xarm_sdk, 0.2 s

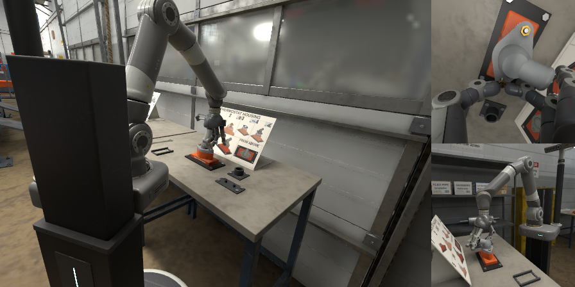R 495 -157 101, 0 0 -100, 98 -20 0, 6, tips 0 -17 158, 30 100 174, 0 12 159, -30 103 174. Base. Camera -426 -398 435, 92 22 -31, 26 -96 8
arm.set_servo_cartesian([494.5, -156.6, 101.1, 179.9, -0.1, 78.6])
arm.set_gripper_position(32)
arm.move_thumb(0.0, -16.5, 158.2)
arm.move_index(30.3, 100.2, 174.4)
arm.move_middle(0.0, 12.4, 159.3)
arm.move_ring(-30.3, 102.6, 173.6)
base.move(0.0, 0.0, 0.0)

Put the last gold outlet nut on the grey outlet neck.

arm.set_servo_cartesian([494.5, -157.6, 96.0, 179.9, -0.1, 78.6])
arm.set_gripper_position(0)
arm.move_thumb(0.0, -12.9, 156.3)
arm.move_index(30.3, 99.9, 174.6)
arm.move_middle(0.0, 7.4, 156.9)
arm.move_ring(-30.3, 107.9, 170.0)
